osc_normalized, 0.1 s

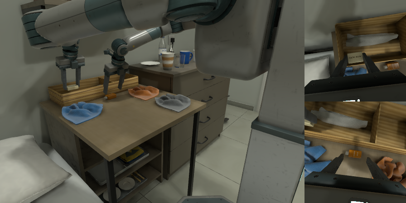R 724 2 823, 37 0 -93, 4 -100 2, 93. L 827 194 865, 30 0 -95, 0 -100 0, 59. Base. Camera -176 597 1160, 65 -67 -37, -72 -70 -1

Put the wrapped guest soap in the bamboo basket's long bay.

[0.018, 0.008, -0.038, 0.000, 0.000, 0.000, -0.45, 0.020, 0.000, -0.076, 0.000, 0.000, 0.000, 0.11, 0.000, 0.000, 0.000]
